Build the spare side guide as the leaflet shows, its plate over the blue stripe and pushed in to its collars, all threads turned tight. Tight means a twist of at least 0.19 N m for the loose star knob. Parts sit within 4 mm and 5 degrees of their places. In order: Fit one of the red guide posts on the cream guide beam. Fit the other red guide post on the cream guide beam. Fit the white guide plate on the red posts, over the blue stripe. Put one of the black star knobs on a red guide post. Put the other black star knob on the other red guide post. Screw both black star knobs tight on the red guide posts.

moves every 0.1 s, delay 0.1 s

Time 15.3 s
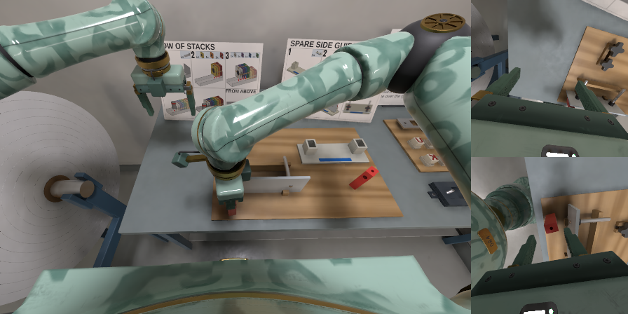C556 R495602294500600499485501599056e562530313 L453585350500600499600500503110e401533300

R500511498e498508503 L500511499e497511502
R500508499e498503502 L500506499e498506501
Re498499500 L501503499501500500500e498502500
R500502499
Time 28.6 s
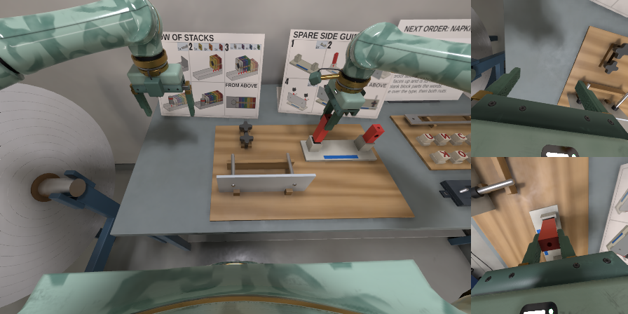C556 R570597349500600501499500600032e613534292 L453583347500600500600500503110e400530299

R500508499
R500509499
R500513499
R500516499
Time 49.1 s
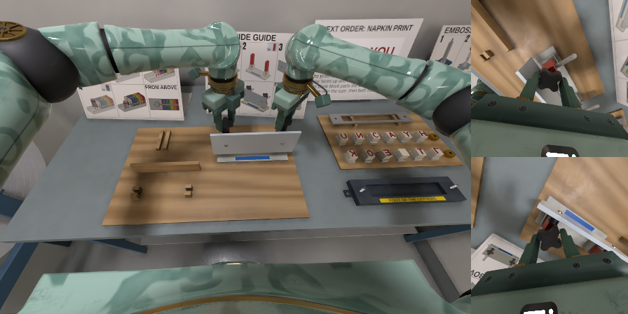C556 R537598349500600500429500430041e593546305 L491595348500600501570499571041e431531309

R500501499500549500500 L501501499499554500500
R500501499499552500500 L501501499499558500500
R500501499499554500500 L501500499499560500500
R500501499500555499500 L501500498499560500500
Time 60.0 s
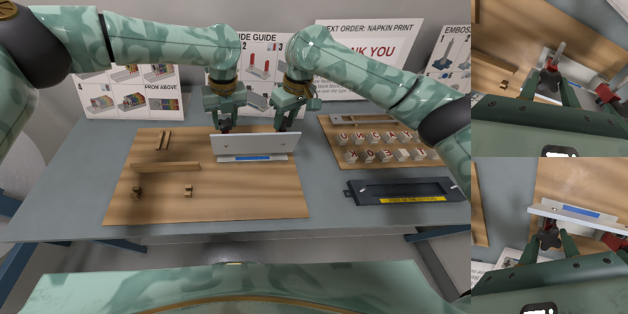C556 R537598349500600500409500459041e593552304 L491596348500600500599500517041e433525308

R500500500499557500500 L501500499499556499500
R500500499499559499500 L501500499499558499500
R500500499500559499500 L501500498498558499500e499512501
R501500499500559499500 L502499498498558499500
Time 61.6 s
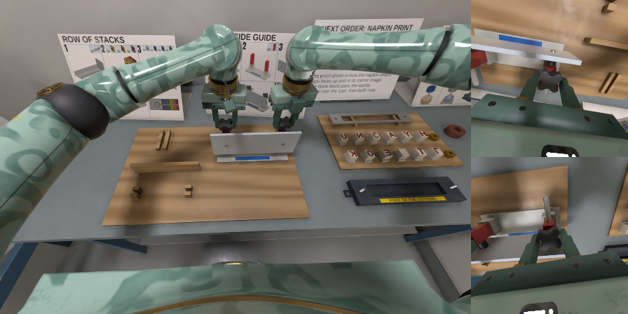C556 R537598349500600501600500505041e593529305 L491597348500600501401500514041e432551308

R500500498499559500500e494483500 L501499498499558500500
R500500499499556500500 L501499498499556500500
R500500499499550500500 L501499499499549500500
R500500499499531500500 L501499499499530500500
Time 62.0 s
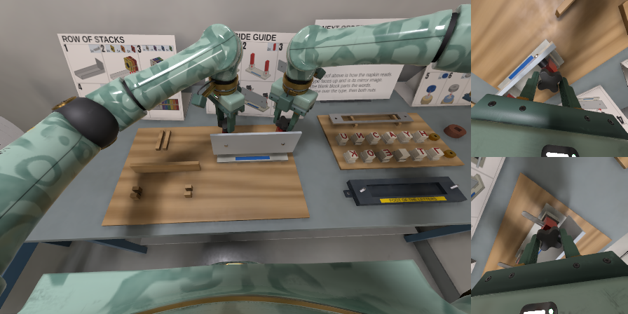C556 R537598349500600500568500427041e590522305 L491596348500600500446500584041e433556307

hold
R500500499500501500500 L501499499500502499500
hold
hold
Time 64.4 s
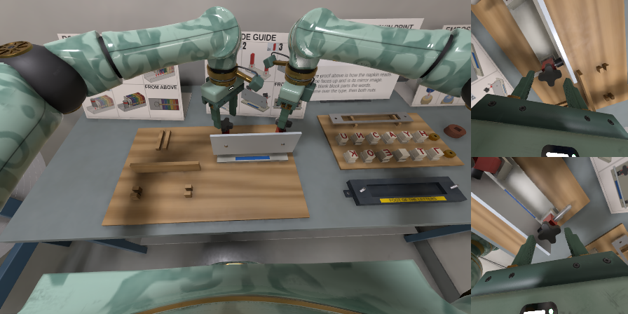C556 R537592349500600500539500592058e594534305 L491590348500600500447500415058e430535309

R499500499500441500500 L500499499501441500500
R499500499501441501500 L500499499501441500500
R500499499501441501500 L499499500501441500500
R501500499500441500500 L500499500500441500500
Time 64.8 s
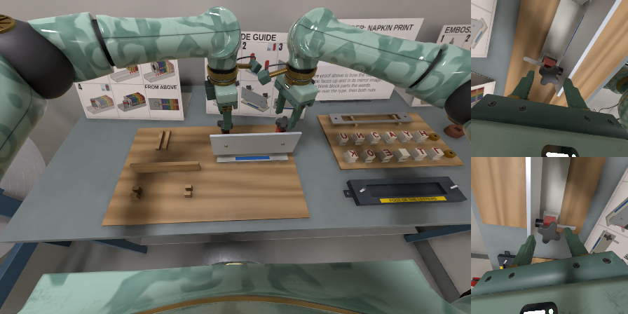C556 R536592349500600500452500588058e594541305 L491590348500600500533500405058e431528309

R500500499500441500500 L499499499500441500500
R499499500500441500500 L499499499500441501500
R499499500501442500500 L499499499501441501500
R500500499501447501500 L500499500501447500500
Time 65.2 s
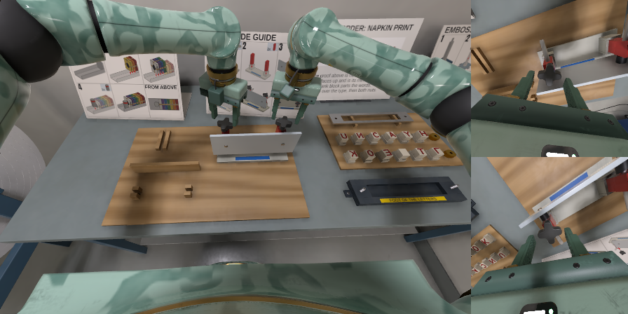C556 R537592349500600500402500518058e593547305 L491590348500600500594500466058e433521308

R500502499500454501500 L500502500501455500500
R500512499500473500500 L500512499500473500500
R500521499 L499520499
R500516500 L499515499
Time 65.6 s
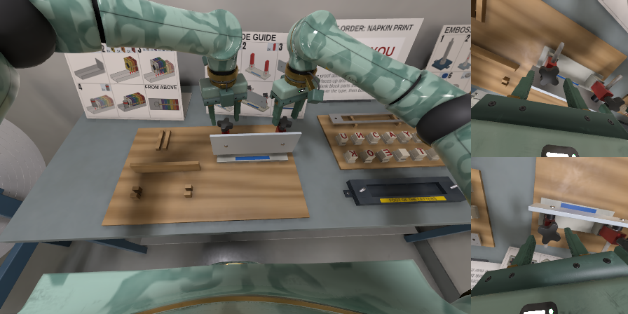C556 R537594349500600500410500455058e592553304 L491592348500600500596500529058e435517307

L500505499
hold
hold
R500499499 L500499500500488500500
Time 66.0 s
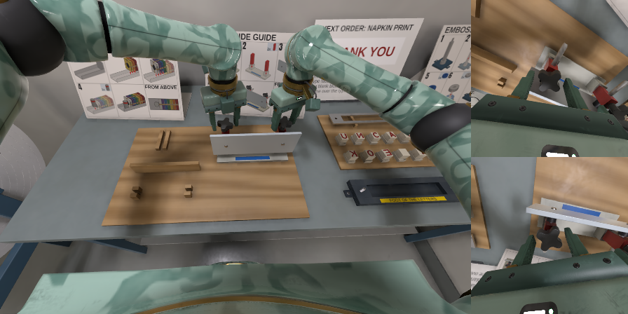C556 R537598349500600500411500455058e591556304 L491596348500600500595500530058e435520308

R500498500500500500477 L500499500500478500476
L501499500501484500500
hold
L500499499500499500500
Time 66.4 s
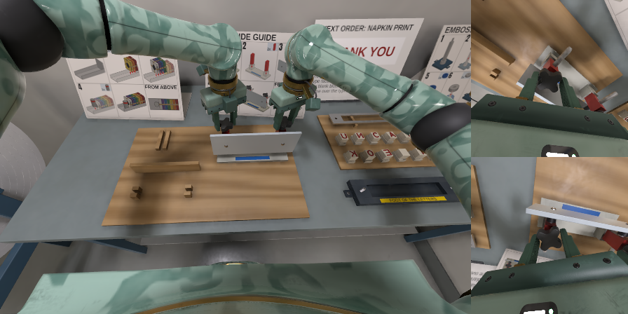C556 R537598349500600500411500455042e591556304 L491596348500600500587500549042e436518307

R500499499500502500491 L500499499500502500500
R500499499500513500500 L500499499500514500491e501501501
R500499499500526500500 L500500499499528500500
R500499499500540500500 L500500499499542500500
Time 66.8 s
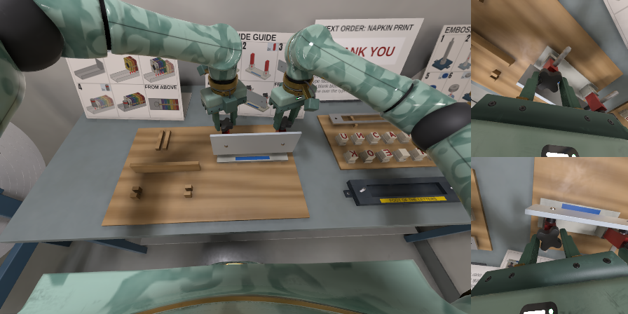C556 R537598349500600500407500462041e592555304 L491596348500600500591500542041e436518307

R500499499500550499500 L500500499499553499500
R500499500499555499500 L501500499499558499500
R500499500499557499500 L501500499499559499500
R500499499500556499500 L501500499499558499500
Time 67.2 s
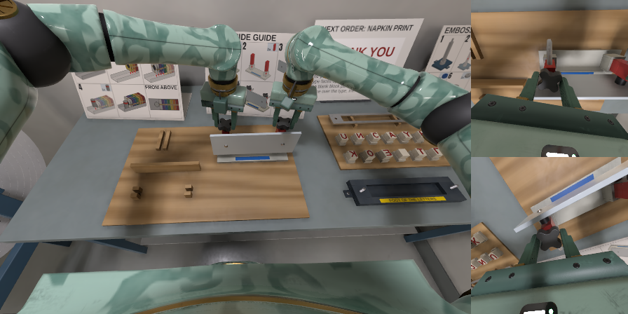C556 R537598349500600500405500532041e593550304 L491596348500600501595500469041e433525308

R501499499500556499500 L502500498498558499500e497514501
R501499499499556499500 L502500498498558499500
R501499499499556499500 L502500498499559499500
R501499498499555499500 L502500498498559499500
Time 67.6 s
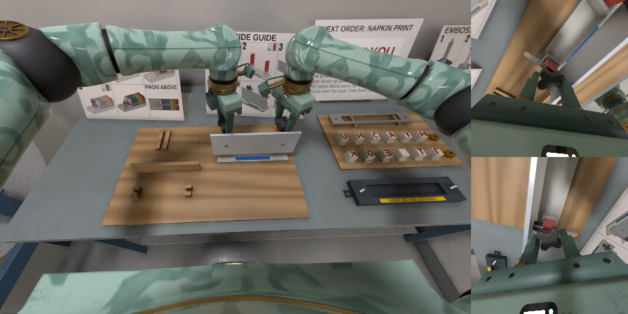C556 R536598349500600501462499592041e594545305 L491596348499600501537501407041e432531309

R500499498499556499500 L502500498498559499500
R500499499499557500500 L502500498498559499500
R500499499499557500500 L501500498498559499500
R500499499499556500500 L501500498498559500500
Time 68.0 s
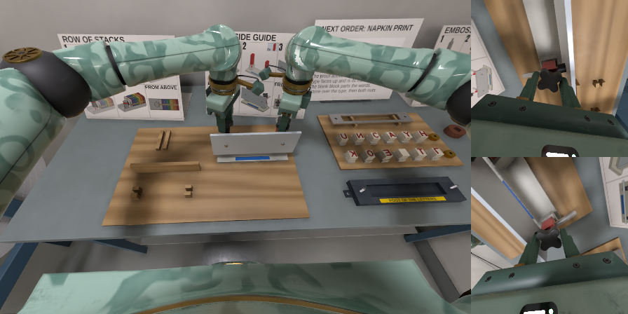C556 R536598349500600501543499590041e594539305 L491596348500600501452501412041e431539309

R500499498499556500500 L501500498499559500500
R500499498499556500500 L501500498499559500500
R500499499499556500500 L501500498498558500500
R499499499499556501500 L501500498498558500500
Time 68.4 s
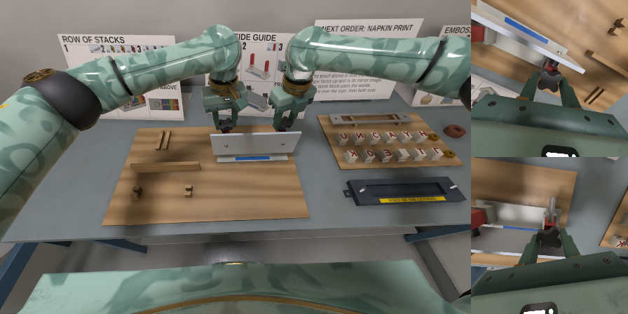C556 R537598349501600501596499527041e593533305 L491597348500600501401500483041e431545309

R499499499499556501500 L501500498499559500500
R499499499499555501500 L501500499499559500500
R499500499499554501500 L501500499499557500500
R499500499500546501500 L501500499499548499500
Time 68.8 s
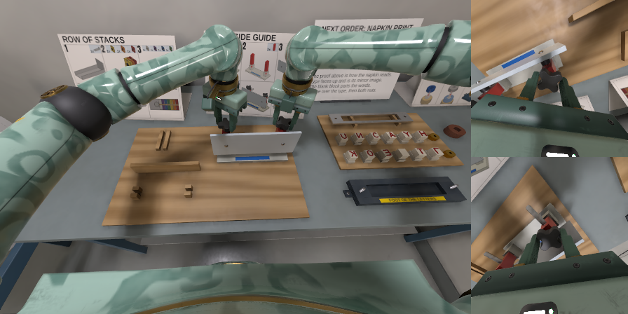C556 R537598349501600500584500446041e592527306 L491597348500600500425500566041e432552308

R499500499500534500500 L501500499500536500500
R499499500500518500500 L501500499500519500500
R499499500500506501500 L501500500500507500500
R500499500500501501500
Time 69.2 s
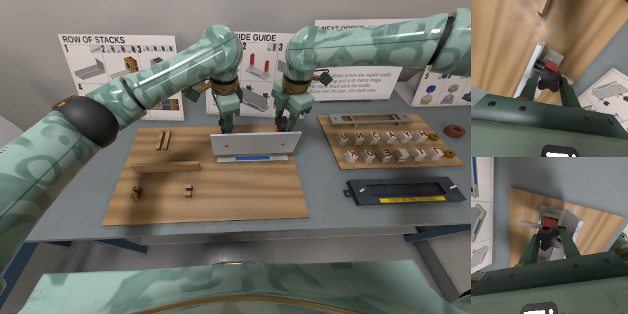C556 R537598349501600500546500411041e590524306 L491597348499600500469500595041e433555307

hold
R499499500500500501510 L501500499500499499510
R499499500500500501504 L501500499500499499504
R500498499 L500498500
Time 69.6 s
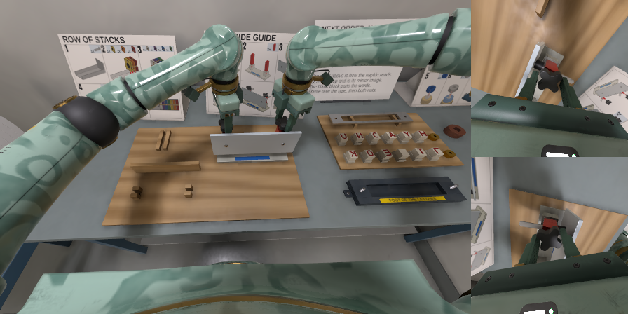C556 R537598349500600500545500411043e590524306 L491597348500600499470500596051e433555307

R500488499 L500488499
R500478499500496500500 L500478500501497500500
R500483499500480500500 L500481500501481500500
R500494499500463500513 L500492499500462501512
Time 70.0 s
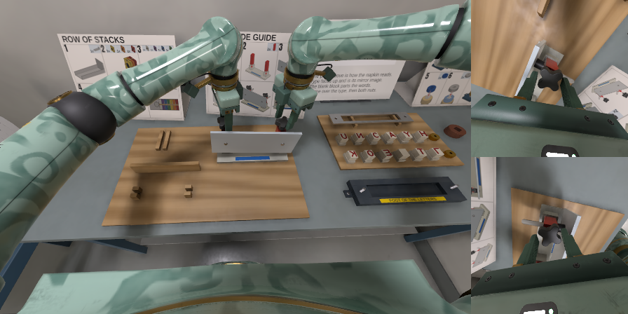C556 R536593349500600500547500412045e591521305 L491593348500600500469500595046e433552308

R500499500500450500500 L499498500500449501500
R500500500500444500500 L499499499501444500500
R500500499500442500500 L499500499501442500500
R500499499501441500500 L500499499500440500500
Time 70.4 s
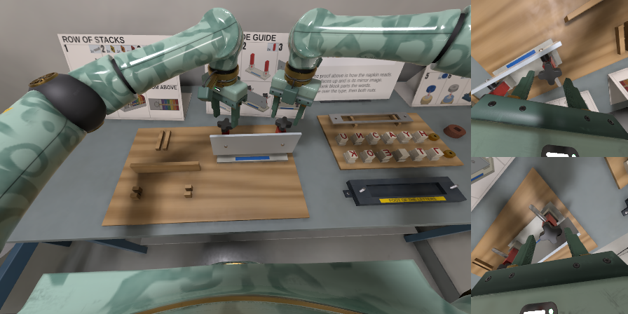C556 R536592349500600500592500462058e592526305 L491591348500600500415500553058e432545309

R500500499501441500500 L500499499500441500500
R500500499500441500500 L500499499501441500500
R500499499500441500500 L499500499501441500500
R500499499500441500500 L499499500500442500500
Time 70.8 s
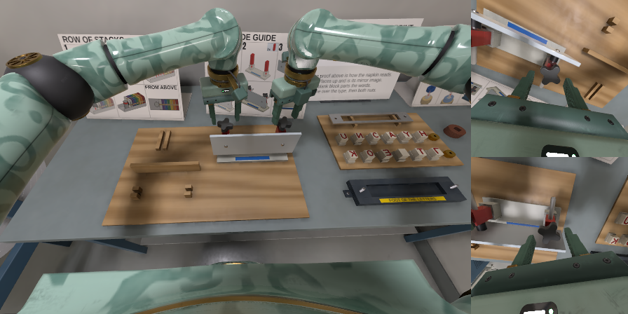C556 R536592349500600500587500548058e593533305 L491591348500600500406500466058e430539309

R500500499500441500500 L500499500500441501500
R500500500500441500500 L500499499500441501500e502480499
R500499500500441500500 L500499499501441500500
R500499499500441501500 L500499499501440500500
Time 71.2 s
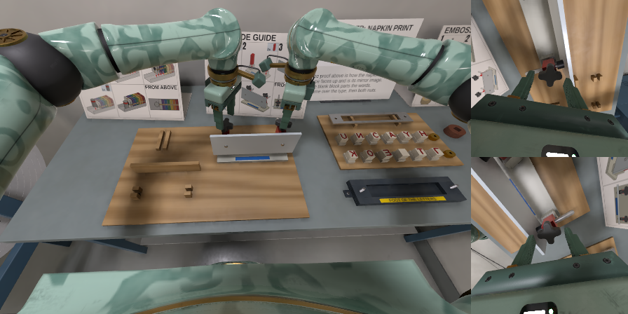C556 R536592349500600500518500598058e593539305 L491591348500600500466500406058e431531309

R500500499501442501500 L500499499500442500500
R500500499501441500500 L500499500500442500500
R500499499501441500500 L499499500501441501500
R499499499500441500500 L499499499501441501500e508480497
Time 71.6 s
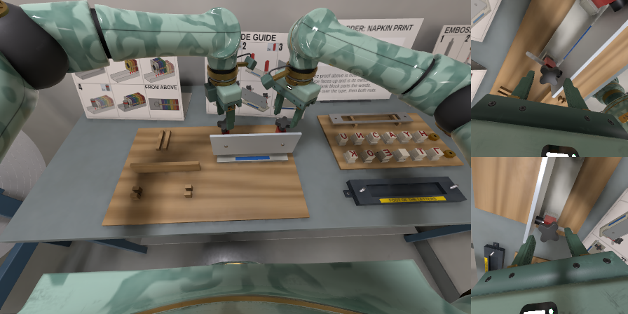C556 R537592349500600500434500575058e593545305 L491590348500600500553500415058e432524308

R500500499500441500500 L500499499501441500500
R500500499500442501500 L500499500501442500500
R500499500500447501500 L500499499500447500500e505491498
R500502500501455500500 L499501499500455500500
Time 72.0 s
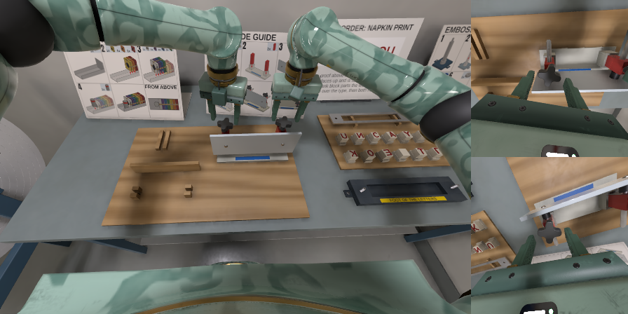C556 R537591349500600500400500496058e592551305 L491590348500600500599500488058e435516307

R500512499501473500500e495519496 L499511499500473500500
R499520499 L500520499
R500516499 L500516499
hold
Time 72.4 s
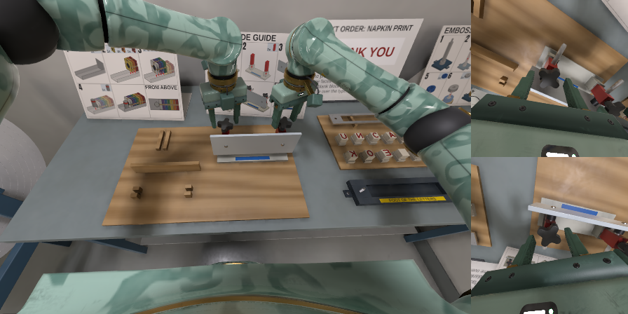C556 R536597349500600500411500454058e590559303 L491595348500600500595500531058e437517307

hold
L500499499
L500500500501498500500
R500500500 L501500500501487500500e498502500
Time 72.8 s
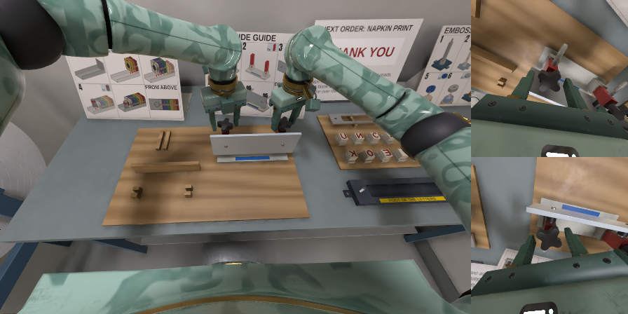C556 R537598349500600500411500455058e590560303 L491596348500600500595500530058e437518307

R500500500500500500477 L501499499500478500476e498504501
L500499499500483500500
hold
L500499500
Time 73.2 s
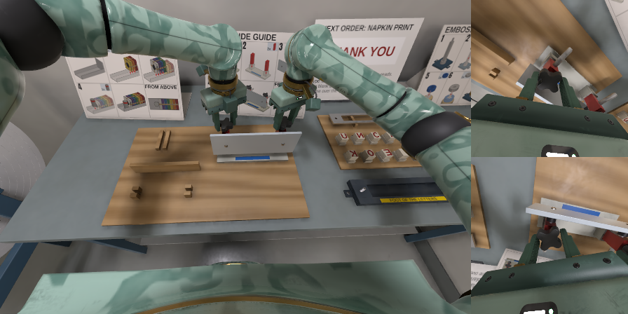C556 R537598349500600500411500455042e590560303 L491596348500600500586500551042e437518307

R500500499500502500491 L500499500500502500500
R500500499500513500500 L500499500500514500491
R500500499500526500500 L500499499500528500500
R500500499499540500500 L500499499500543500500
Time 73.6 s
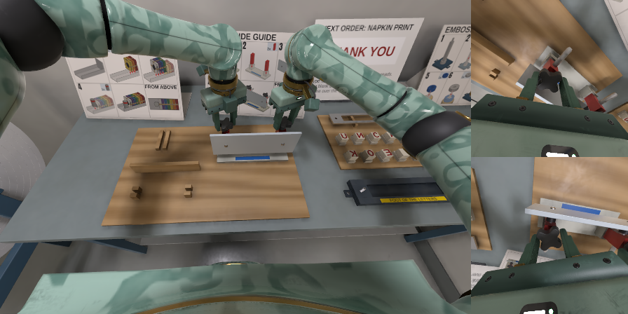C556 R537598349500600500407500462041e590559303 L491596348500600500590500544041e436518307

R500500499499551499500 L501499499499553500500
R500500499499556499500 L501499500499558499500
R501500499499557499500 L501499499499560499500
R501500499499556499500e502489501 L501499499499560499500
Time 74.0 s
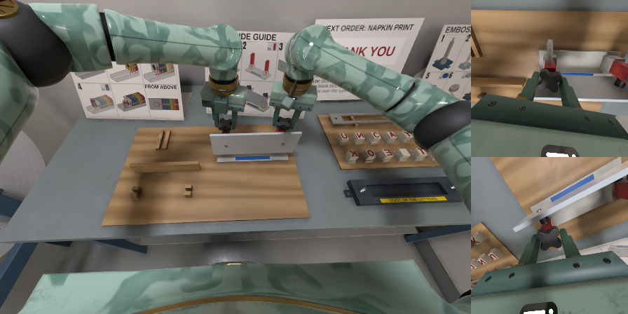C556 R536598349499600500405499531041e592554304 L491596348499600500596501472041e433525308

R501500499499556499500 L501500499499559499500
R501500499499556499500 L501499499498558499500
R501500498499557499500 L502499499499559499500
R501500498498557499500 L502500498499560499500e500513501
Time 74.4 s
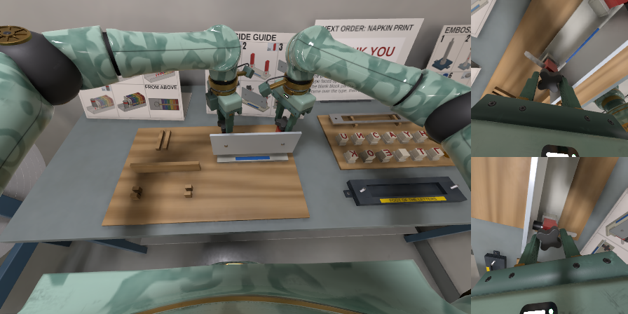C556 R537598349499600501460499592041e594549304 L491596348500600501539501408041e431533309

R501501498498556499500 L502500498499560499500
R500501498498555499500 L502500498498559499500
R500501498498556500500 L502500498498559500500
R500501499498556500500 L502500498498559500500
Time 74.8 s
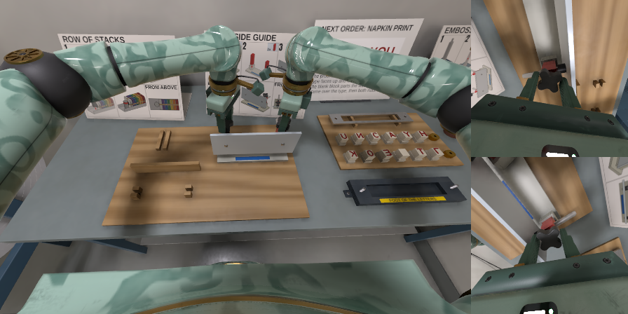C556 R537598349500600501543499590041e594543305 L491597349500600501452501412041e431539309

R500501499498557500500 L501500498498559499500
R500501498499556500500 L501500498498559499500
R500501498499555500500 L501500498499559500500
R500501499499556501500 L501500498499560500500
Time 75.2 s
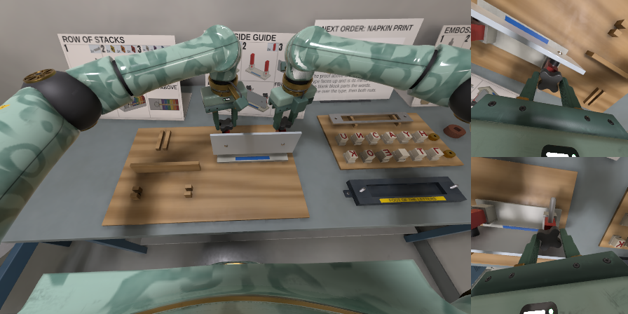C556 R537598349501600501596499527041e594537305 L491597348500600500402500482041e431546309

R500501499499556501500 L501500499499558500500
R499501499499557500500 L501500499499559500500
R499502499499555500500 L501500499499557500500
R499502499500545500500 L501500500499548500500
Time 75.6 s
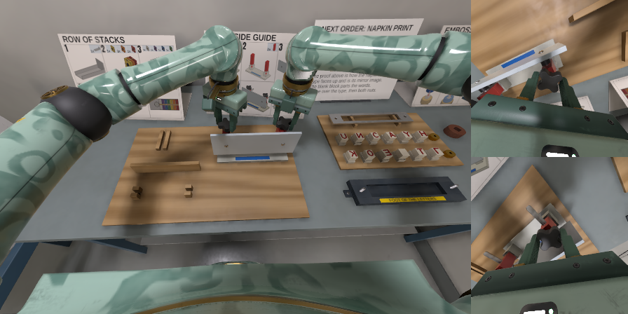C556 R537598349500600500584500446041e593532306 L491597348500600500424500565041e432552308

R500502499500534500500 L501500500499536500500
R500502500500519501500 L501500500500520500500
hold
hold
